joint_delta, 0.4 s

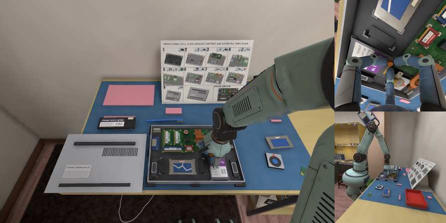R joints -6 14 134 -3 23 9, 314 36 25, 0 0 -100, 100 -1 0, 19, tips 0 -17 132, 15 8 132, -16 9 133. Torso joints 230. Base. Head 0 52. Camera 50 210 648, 62 0 -79, 0 -100 0

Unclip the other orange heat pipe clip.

R497487493501519502499t500500500i500500500m500500500 B500500500
